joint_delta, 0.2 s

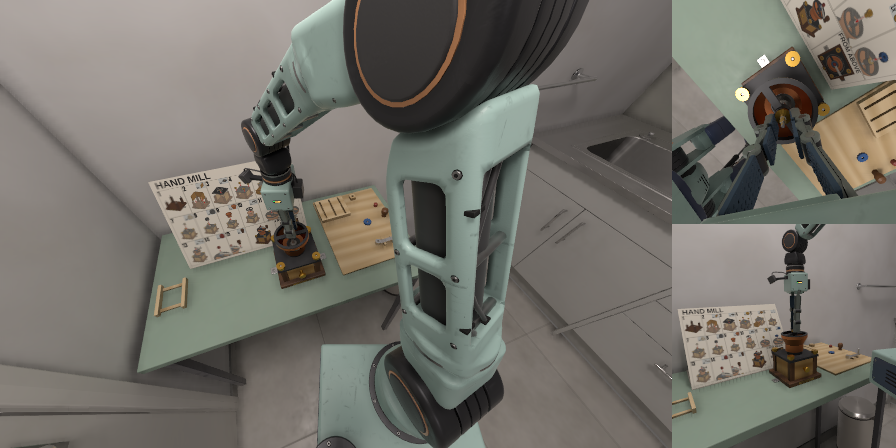R joints -27 18 11 109 -5 53 -50, 389 261 199, 1 -1 -100, 100 1 1, 20. Torso joints 378. Base. Camera -3 135 690, 64 0 -77, 0 -100 0

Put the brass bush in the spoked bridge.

R500500500500500499500515 B500500500
